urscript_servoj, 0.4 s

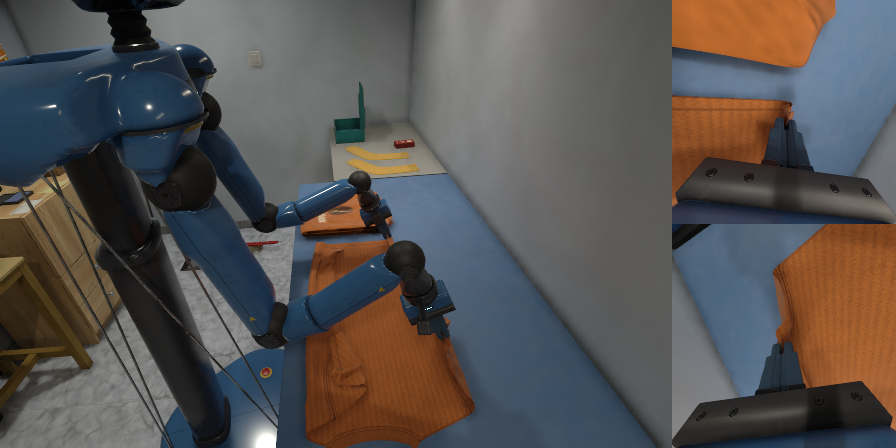R joints 15 10 118 2 -104 -93, 529 -332 905, 40 -8 -91, -89 19 -41, 4. L joints -5 13 98 3 -88 -96, 595 157 831, 40 -9 -91, 90 -19 40, 4. Torso joints 632. Base. Camera 209 -788 1528, 18 82 -54, 97 -25 -6
servoj([0.2656, 0.1751, 2.0509, 0.0287, -1.8096, -1.6181]) # right
rq_move(245) # right
servoj([-0.0922, 0.2337, 1.7166, 0.0492, -1.5367, -1.6770]) # left
rq_move(243) # left
set_torso([0.632])
set_base([0.000, 0.000, 0.0000])

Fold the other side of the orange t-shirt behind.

rq_move(239) # right
servoj([-0.0998, 0.3101, 1.6056, 0.0459, -1.4994, -1.6712]) # left
rq_move(244) # left
set_base([-0.027, 0.005, 0.0001])
